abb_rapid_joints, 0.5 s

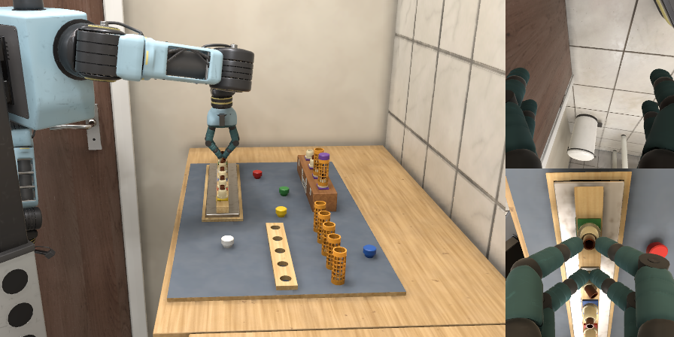R joints 79 28 -95 82 82 -79 100, 513 -109 982, 0 0 -100, 71 -70 0, 10, tips 19 -13 131, 19 12 131, -19 7 129, -19 -8 129. L joints 23 31 -128 63 -156 38 -31, 73 338 585, -11 29 -95, -68 -72 -14, 112, tips 19 66 131, 19 -66 131, -19 -66 131, -19 66 131. Torso joints 827. Base. Camera -516 -1171 1463, 69 64 -34, 68 -74 0
T_ROB_R: MoveAbsJ [79.2,28.1,-94.9,82.5,81.8,-78.7,100.2], vmax, fine, tool0;
T_ROB_R: g_MoveTo 9.6;
T_ROB_R: Set_thumb [18.6,-13.3,130.9];
T_ROB_R: Set_index [18.6,12.5,131.0];
T_ROB_R: Set_middle [-18.6,6.9,129.2];
T_ROB_R: Set_ring [-18.6,-8.2,129.0];
T_ROB_L: MoveAbsJ [22.6,31.5,-128.1,62.8,-155.9,38.4,-31.0], vmax, fine, tool0;
T_ROB_L: g_MoveTo 111.7;
T_ROB_L: Set_thumb [18.6,66.1,131.0];
T_ROB_L: Set_index [18.6,-66.1,131.0];
T_ROB_L: Set_middle [-18.6,-66.1,131.0];
T_ROB_L: Set_ring [-18.6,66.1,131.0];
Set_torso [827.1];
Set_base [0.0,0.0,0.0];

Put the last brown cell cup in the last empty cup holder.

T_ROB_R: MoveAbsJ [80.5,30.8,-94.0,86.7,82.3,-80.5,103.4], vmax, fine, tool0;
T_ROB_R: g_MoveTo 35.1;
T_ROB_R: Set_thumb [18.6,-25.6,130.8];
T_ROB_R: Set_index [18.6,25.4,130.9];
T_ROB_R: Set_middle [-18.6,25.0,130.4];
T_ROB_R: Set_ring [-18.6,-24.9,130.2];
T_ROB_L: MoveAbsJ [22.6,31.5,-128.1,62.8,-156.0,38.5,-31.0], vmax, fine, tool0;
